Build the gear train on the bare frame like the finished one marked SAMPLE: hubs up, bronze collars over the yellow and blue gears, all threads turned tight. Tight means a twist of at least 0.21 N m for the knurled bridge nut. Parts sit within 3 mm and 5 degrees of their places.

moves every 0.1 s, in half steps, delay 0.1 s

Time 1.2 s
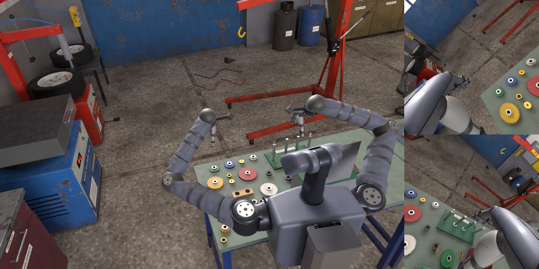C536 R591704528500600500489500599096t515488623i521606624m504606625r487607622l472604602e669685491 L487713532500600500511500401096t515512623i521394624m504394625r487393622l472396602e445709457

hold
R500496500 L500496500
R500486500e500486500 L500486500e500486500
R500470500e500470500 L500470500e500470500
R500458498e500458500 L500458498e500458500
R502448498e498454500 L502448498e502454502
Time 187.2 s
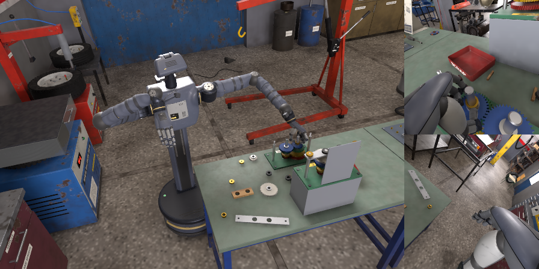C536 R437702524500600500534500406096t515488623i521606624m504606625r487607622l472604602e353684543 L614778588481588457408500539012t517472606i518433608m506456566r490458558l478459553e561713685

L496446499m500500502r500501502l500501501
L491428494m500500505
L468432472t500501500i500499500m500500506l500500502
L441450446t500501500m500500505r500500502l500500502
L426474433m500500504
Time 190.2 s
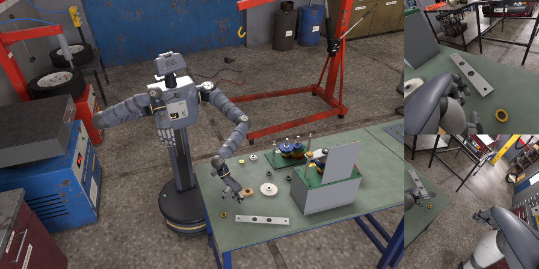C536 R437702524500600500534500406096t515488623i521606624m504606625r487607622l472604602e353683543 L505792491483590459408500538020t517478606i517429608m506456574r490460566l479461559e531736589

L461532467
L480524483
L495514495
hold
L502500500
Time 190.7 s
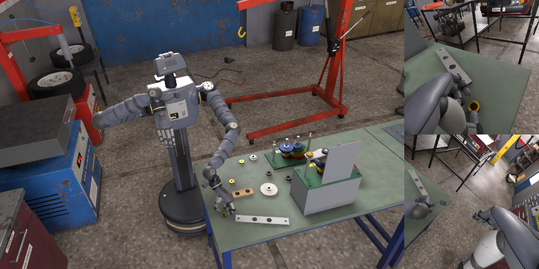C536 R437702524500600500534500406096t515488623i521606624m504606625r487607622l472604602e353683543 L496800483483590459408500538020t517478606i517429608m506456574r490460566l479461559e517740582

hold
L500500500
L500506500
L502514500
L502522500
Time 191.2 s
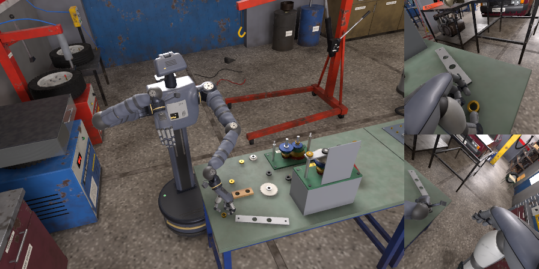C536 R437702524500600500534500406096t515488623i521606624m504606625r487607622l472604602e353683543 L496800483483590459408500538020t517478606i517429608m506456574r490460566l479461559e517741582

L500526500500500502500
L498522500
L498512500
L500506500
hold
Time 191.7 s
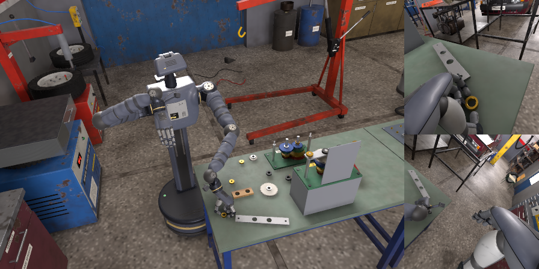C536 R437702524500600500534500406096t515488623i521606624m504606625r487607622l472604602e353683543 L496806483483590459408499538020t517478606i517429608m506456574r490460566l479461559e515743583

hold
hold
Lt501492500i501508500
Li500503500
Lt500496499i500503499m500500499r500500499l500500499
Lt500496498i501504498m500500497r500500497l500500497
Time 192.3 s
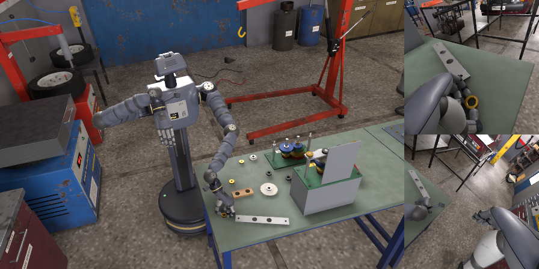C536 R437702524500600500534500406096t515488623i521606624m504606625r487607622l472604602e353683543 L496806483483590459408499538012t518472606i517433608m506456574r490460566l479461559e515743583

Li501505498l501500497
Lt500499500i500502500m500500497r500500497
Lt500499500m500500497r500500497l501499498
Lt500498500i500502500m500500497l500500498
Lm500500497r500499497l500500498
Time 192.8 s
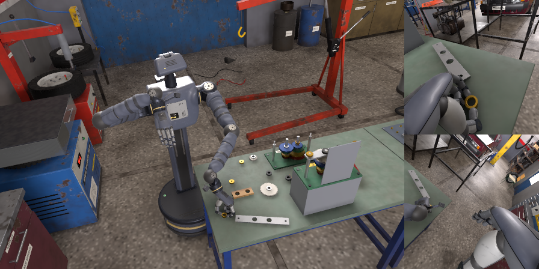C536 R437702524500600500534500406096t515488623i521606624m504606625r487607622l472604602e353683543 L496806483483590459408500538011t518471606i517434607m506456569r490460562l479460556e515743583

Li500503500m500500497l500499498
hold
hold
L503494504t500497499i500504499r499499499
L508486509i500503499
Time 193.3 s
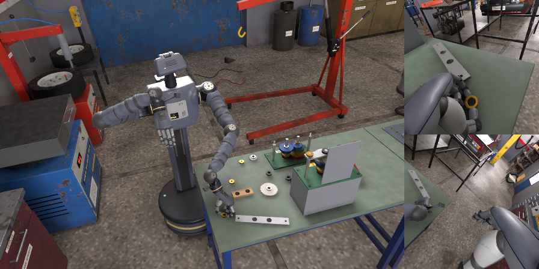C536 R437702524500600500534500406096t515488623i521606624m504606625r487607622l472604602e353683543 L496806483483590459408500538011t518471606i517435608m507456566r491459559l479459553e515743583

L520476517
L530468531e552480516
L548458548e576472532
L563452561i501504498
L570450568t501496499m500499499r500499499
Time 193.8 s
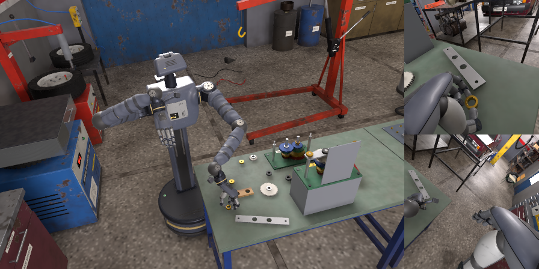C536 R437702524500600500534500406096t515488623i521606624m504606625r487607622l472604602e353683543 L504798491483590459408500538011t517471606i517435608m507456566r490459559l479459553e527739587

L573452571502500500500t501495499i501505498m500499498r500499498l500499499
L573456573t501494498l500499498e578470568
L571456572i501506498m500500498r500499498e573466573
L573458571t500493497i501507497e566468579
L575460573e559472584
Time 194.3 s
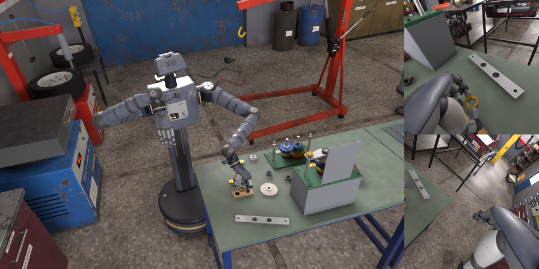C536 R437702524500600500534500406096t515488623i521606624m504606625r487607622l472604602e353683543 L524785511483590460407500538011t518471606i518435608m507455564r490458557l478458552e549732605

L575460573e554470589
L573460573
L573464573
L573464573t500495499i501505498m500499499
L575464573t500497499i500504498m500499500
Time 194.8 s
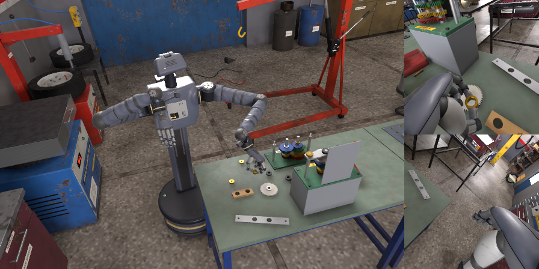C536 R437702524500600500534500406096t515488623i521606624m504606625r487607622l472604602e353683543 L544775531483590460408500538011t518471606i517435608m507455563r490457556l478458551e563725630

L576466575m500500501r500500501l500500501
L574468575m500501502l500501501
L574468575m500501502r500501502
L576468575
L576470575
